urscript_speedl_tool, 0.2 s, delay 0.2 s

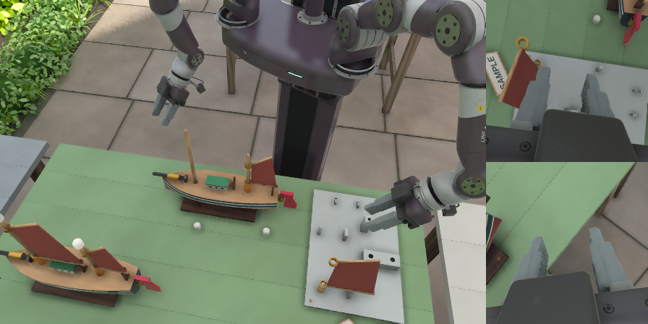R -264 856 849, -49 79 -38, -61 0 79, 47. L 292 749 425, -63 78 6, 18 7 98, 37. Base. Camera 1028, 0 79 61, 100 0 0

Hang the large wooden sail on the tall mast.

speedl(in_tool([0.000, 0.000, 0.000, 0.00, 0.00, 0.00]), a=5) # right
rq_move(128) # right
speedl(in_tool([-0.129, -0.124, 0.005, -0.09, 0.03, -0.07]), a=5) # left
rq_move(156) # left
set_base([0.000, 0.000, 0.00])
